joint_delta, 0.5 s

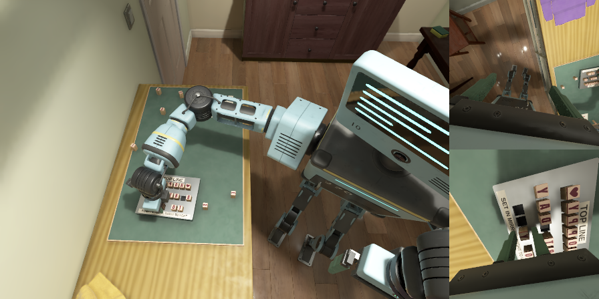R joints -48 99 63 90 -87 80 73, 444 -560 52, 1 0 -100, -90 -43 -1, 31. L joints 152 6 -80 66 -58 115 -109, 432 10 446, 0 0 -100, 0 -100 0, 110. Torso joints 426. Base. Camera 596 -184 949, -46 -29 -84, -54 84 0

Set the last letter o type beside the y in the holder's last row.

R537486510507500546494500 B500500500
